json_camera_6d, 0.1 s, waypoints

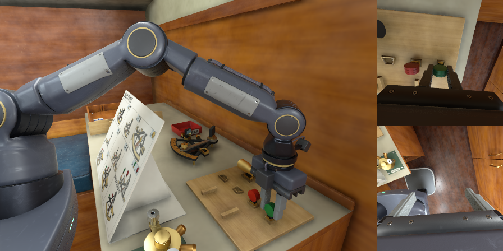R -58 26 -34, 3 94 35, 19 33 -92, 110. L 196 197 497, 3 94 35, 44 30 -85, 29. Base. Camera 406, -3 -94 -34
{"right": {"position": [-0.058, 0.026, -0.034], "rotation": [0.982, -0.091, 0.168, 0.189, 0.334, -0.923], "gripper": 0.110}, "left": {"position": [0.196, 0.197, 0.497], "rotation": [0.899, -0.173, 0.402, 0.437, 0.301, -0.847], "gripper": 0.029}, "base": [0.000, 0.000, 0.000]}

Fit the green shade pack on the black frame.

{"right": {"position": [-0.058, 0.026, -0.034], "rotation": [0.982, -0.092, 0.168, 0.189, 0.334, -0.924], "gripper": 0.110}, "left": {"position": [0.195, 0.168, 0.486], "rotation": [0.899, -0.177, 0.401, 0.437, 0.302, -0.847], "gripper": 0.000}, "base": [0.000, 0.000, 0.000]}
